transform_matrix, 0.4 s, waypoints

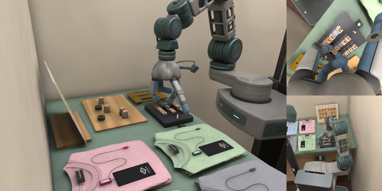R 431 25 43, -1 6 -100, 97 26 0, 13, tips 0 -16 157, 126 0 136, 0 16 157, 23 0 98. Base. Camera 650 702 353, -18 -91 -37, -98 19 2
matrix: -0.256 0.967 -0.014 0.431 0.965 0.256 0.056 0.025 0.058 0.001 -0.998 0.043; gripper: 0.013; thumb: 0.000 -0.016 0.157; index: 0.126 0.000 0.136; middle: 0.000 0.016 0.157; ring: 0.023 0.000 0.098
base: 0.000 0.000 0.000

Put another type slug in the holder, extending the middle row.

matrix: -0.257 0.966 -0.014 0.431 0.965 0.257 0.054 0.025 0.055 0.000 -0.998 0.042; gripper: 0.024; thumb: 0.000 -0.026 0.158; middle: 0.000 0.021 0.157
